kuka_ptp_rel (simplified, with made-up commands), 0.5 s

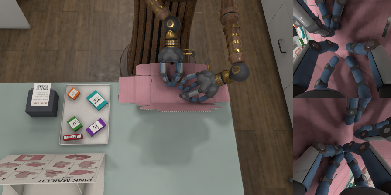R joints -10 -26 -28 99 -67 -40 116, 447 1 862, 84 0 -55, 39 -70 59, 7, tips 0 -10 176, 14 0 178, 2 16 179, -9 4 175. L joints -19 -4 20 92 47 -90 -47, 503 63 875, 0 -71 -70, -71 49 -50, 33, tips 0 26 178, 26 0 179, 0 -26 179, -26 0 179. Torso joints 600. Base. Camera 1035 -171 2040, -40 4 -92, 2 100 4

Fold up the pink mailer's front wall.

R: PTP_REL {A1 -7.95, A2 -2.73, A3 7.31, A4 14.28, A5 29.47, A6 -5.90, A7 -31.72}
R: GRIP(48.6)
R: SET_thumb({thumb_x 0.0, thumb_y -19.2, thumb_z 0.1})
R: SET_index({index_x 22.0, index_y 0.5, index_z 0.8})
R: SET_middle({middle_x -0.5, middle_y 19.4, middle_z 0.6})
R: SET_ring({ring_x -19.6, ring_y -0.3, ring_z 0.8})
L: PTP_REL {A1 -0.06, A2 0.29, A3 -0.23, A4 -1.64, A5 -0.10, A6 1.13, A7 -0.78}
L: GRIP(36.9)
L: SET_thumb({thumb_x 0.0, thumb_y 2.1, thumb_z 0.8})
L: SET_ring({ring_x -3.1, ring_y 0.7, ring_z 1.1})
